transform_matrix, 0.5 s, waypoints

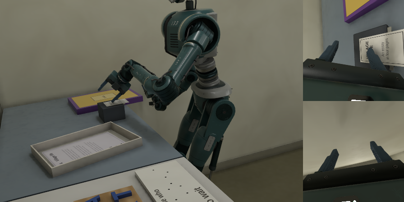R 194 -558 848, 21 -69 69, 97 25 -4, 85. L 479 26 945, 65 -42 -64, -66 11 -74, 76. Base. Camera 475 1694 1385, -12 -95 -29, -98 15 -9
right matrix: 0.144 0.967 0.209 0.194 -0.675 0.251 -0.694 -0.558 -0.724 -0.041 0.689 0.848; gripper: 0.085
left matrix: -0.375 -0.664 0.647 0.479 -0.904 0.106 -0.415 0.026 0.207 -0.741 -0.639 0.945; gripper: 0.076
base: 0.000 0.000 0.000

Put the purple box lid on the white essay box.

right matrix: 0.326 0.805 0.495 0.256 -0.620 0.578 -0.531 -0.557 -0.713 -0.134 0.688 0.903
left matrix: -0.566 -0.607 0.558 0.481 -0.817 0.324 -0.477 -0.026 0.109 -0.725 -0.680 0.948; gripper: 0.085
